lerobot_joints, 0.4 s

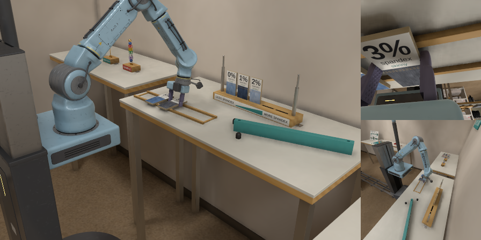R joints -5 46 -17 107 2 49 143, 519 -64 18, -21 -2 -98, 6 -100 0, 54. Torso joints 575. Base. Camera -458 -1183 616, 60 68 -41, 75 -66 0
{"j1.pos": -5.4, "j2.pos": 45.6, "j3.pos": -17.4, "j4.pos": 106.5, "j5.pos": 1.9, "j6.pos": 48.9, "j7.pos": 143.5, "grip.pos": 76, "t1.pos": 574.6, "forward.pos": 0.0, "left.pos": 0.0, "turn_left.pos": 0.0}

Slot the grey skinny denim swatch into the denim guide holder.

{"j1.pos": -0.3, "j2.pos": 42.1, "j3.pos": -14.7, "j4.pos": 106.8, "j5.pos": 4.0, "j6.pos": 48.8, "j7.pos": 137.9, "grip.pos": 63, "t1.pos": 574.6, "forward.pos": -0.2, "left.pos": 0.0, "turn_left.pos": 0.0}
